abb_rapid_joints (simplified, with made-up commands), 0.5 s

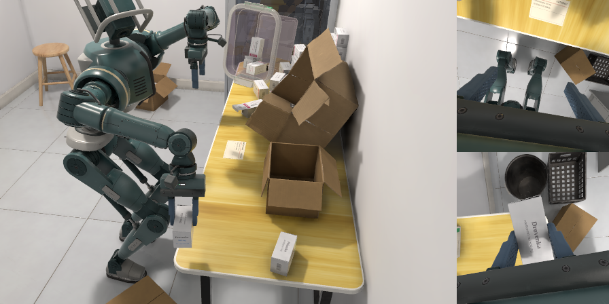R joints -27 113 13 78 -86 76 -100, 427 -631 137, 5 -33 -94, -99 -13 0, 46. L joints 116 6 -79 90 -64 103 -91, 350 -46 279, 0 0 -100, 0 -100 0, 110. Torso joints 257. Camera 646 -1393 873, -11 83 -55, 99 14 1
T_ROB_R: MoveAbsJ [-26.7,113.1,13.3,77.7,-85.7,76.2,-99.9], v10, fine, tool0;
T_ROB_R: g_MoveTo 46.2;
T_ROB_L: MoveAbsJ [115.8,6.5,-78.6,89.9,-63.6,103.1,-90.7], v10, fine, tool0;
T_ROB_L: g_MoveTo 110.0;
Set_torso [256.7];

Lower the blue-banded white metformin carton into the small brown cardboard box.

T_ROB_R: MoveAbsJ [12.6,101.6,-7.5,90.9,-97.3,89.5,-108.8], v400, fine, tool0;
T_ROB_R: g_MoveTo 44.1;
T_ROB_L: MoveAbsJ [115.9,6.5,-78.5,89.9,-63.6,103.2,-90.7], v10, fine, tool0;
Set_torso [255.7];
